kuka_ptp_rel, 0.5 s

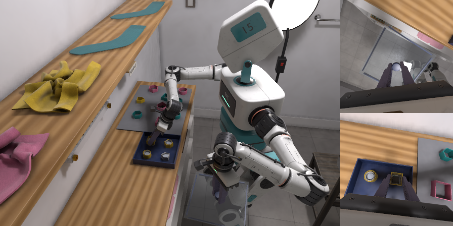R joints 88 16 -91 101 -120 96 -76, 519 -53 40, 46 -17 -87, -35 -94 0, 41. L joints 122 88 -94 114 103 -115 42, 321 440 168, -1 0 -100, 25 -97 0, 29. Torso joints 318. Base. Camera 567 983 985, -12 -79 -60, -99 17 -3

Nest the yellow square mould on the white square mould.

R: PTP_REL {A1 -0.85, A2 -0.18, A3 -0.99, A4 -0.14, A5 -1.12, A6 -0.74, A7 0.58}
R: GRIP(55.7)
L: PTP_REL {A1 -0.02, A2 -0.03, A3 -0.02, A4 -0.05, A5 -0.01, A6 0.02, A7 -0.02}
L: GRIP(18.9)
